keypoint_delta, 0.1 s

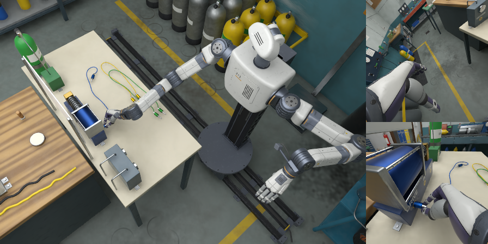R -344 1515 767, -48 77 -42, -65 1 76, 0, tips 15 37 125, 17 56 127, 6 45 63, -10 43 56, -22 42 51. L 450 1249 347, 0 100 0, 75 0 66, 96, tips 15 12 123, 21 -106 124, 4 -106 125, -13 -107 122, -28 -104 102. Base. Camera 1567, 6 88 47, 100 -6 0

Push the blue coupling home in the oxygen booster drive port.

R500500500500500500499500500t500498499i499503499m500499507r501498506l501497506 L500500500 B500500500
